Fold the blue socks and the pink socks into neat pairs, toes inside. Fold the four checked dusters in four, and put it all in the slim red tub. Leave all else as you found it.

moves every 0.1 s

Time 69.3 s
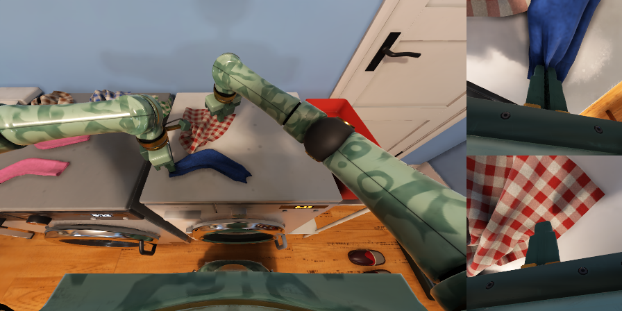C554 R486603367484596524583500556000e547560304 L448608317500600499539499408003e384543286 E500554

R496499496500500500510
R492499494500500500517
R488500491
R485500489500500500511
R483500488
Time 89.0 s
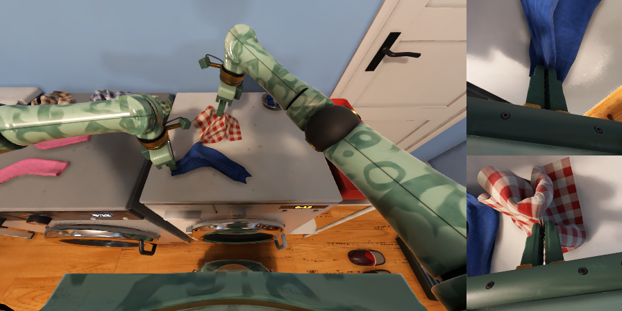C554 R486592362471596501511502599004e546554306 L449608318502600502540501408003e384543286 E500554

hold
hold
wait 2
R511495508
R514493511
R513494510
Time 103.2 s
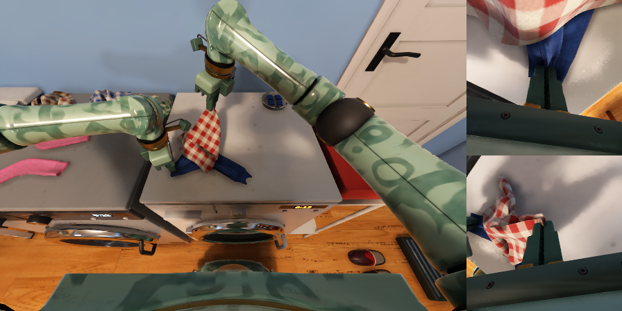C554 R481579354475596515554501584003e551551307 L449609317500600500539500408003e384543287 E500554

R509500515
R508500513
R506499509
R505498507
hold
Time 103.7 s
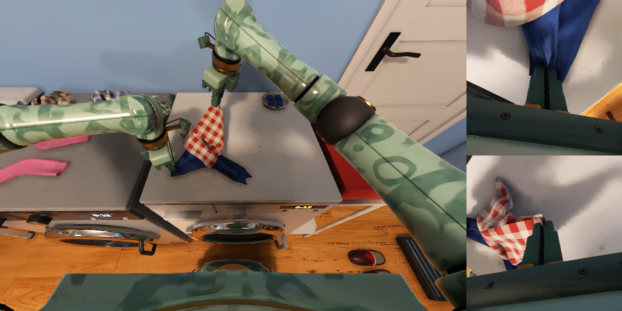C554 R485580359475596514553501585003e551550307 L449608317500600501539500408003e384543287 E500554

hold
hold
hold
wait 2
R503504500
R504510499
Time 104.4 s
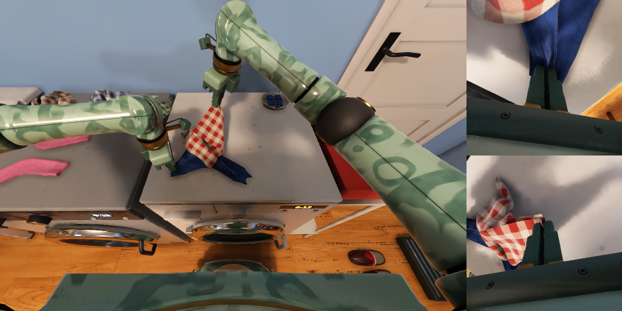C554 R485581359475596515554501584003e551551307 L449608317501600501539500408003e384543287 E500554

R504517498
R504522497
R504525496e505521495
R504525496
R504525495
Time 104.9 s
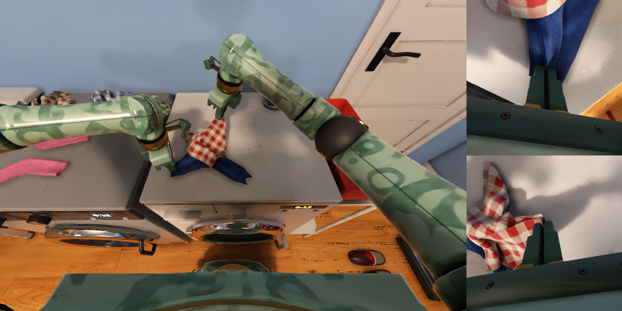C554 R487594358475596515554500584003e554560305 L449609317500600500539500408003e384543287 E500554

R505524494
R505521494
R504518495
R503513497
R503509498
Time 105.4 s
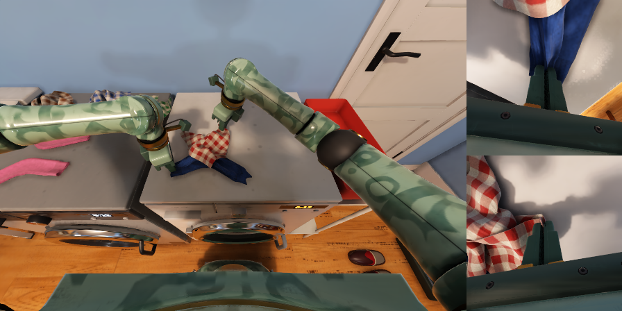C554 R489603355475596516554500584003e557567302 L449609317500600500539500408003e384543287 E500554

hold
R500501499
hold
hold
R500499500500500500512
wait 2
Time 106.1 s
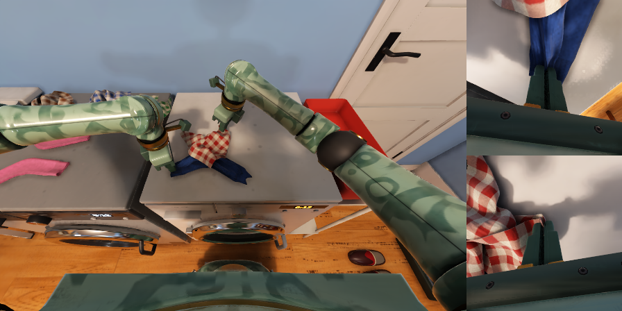C554 R489604355475596515554500584003e557567302 L449609317500600500539500408003e384543287 E500554

R501499499
hold
hold
R499500500500500500515
R499499500
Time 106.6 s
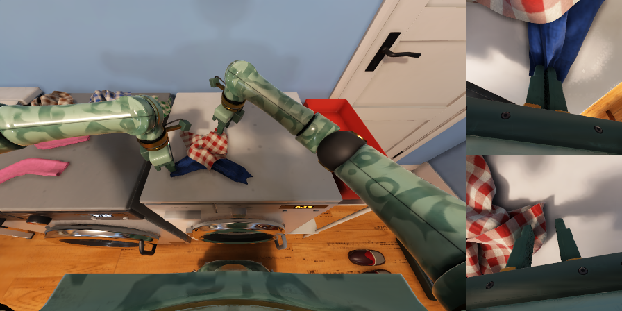C554 R489604355475596515554500584030e557567302 L449609317500600500539500408003e384543287 E500554

R501497499500500500505
R506491496
R511484494
R516477493
R519473492
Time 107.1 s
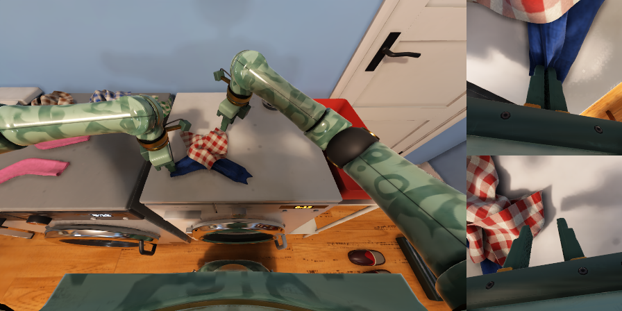C554 R493598353475596516554500584035e562565303 L449609317500600500539500408003e384543287 E500554

R520472491
R519474491500500500500
R512483494
hold
hold
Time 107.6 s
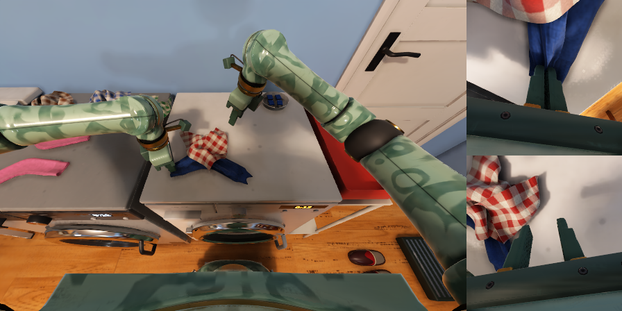C554 R500588350475595516554500584035e570561304 L448609317500600500539500408003e384543287 E500554

hold
L500500500500500500510
L500500500500500500505
L500500499500500500504
L500499499
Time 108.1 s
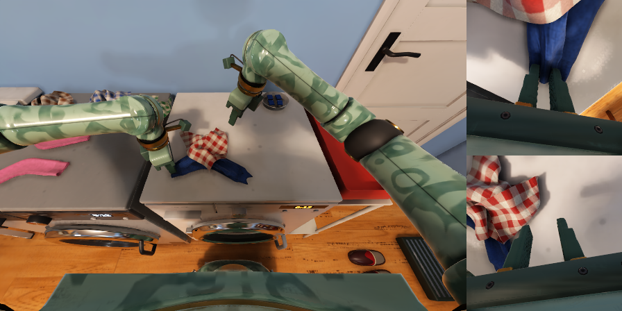C554 R500588350475595516554500584035e570561304 L449609317500600500539500408015e384543287 E500554

L500498500500500500510
hold
R500499499500499500500 L500498500500500500505
R499499499500496498500 L499496499
R496498498500492496500 L499494498
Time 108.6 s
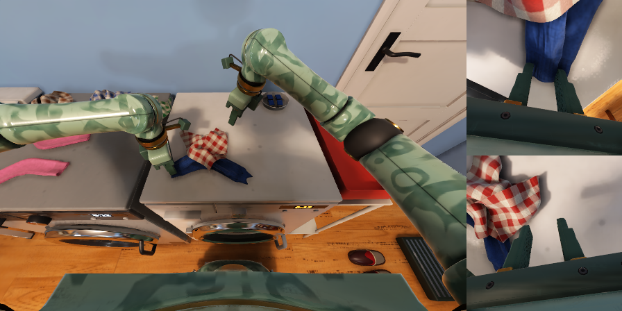C554 R500588350476596515551499586035e570560304 L448607317500600499539500408030e384542286 E500554

R493498496499488495500 L498492497
R492498495498485493500 L497491497
R492497495498483493500 L497491497
R492497495499482493500 L497490497
R491498495499482493500 L497490497
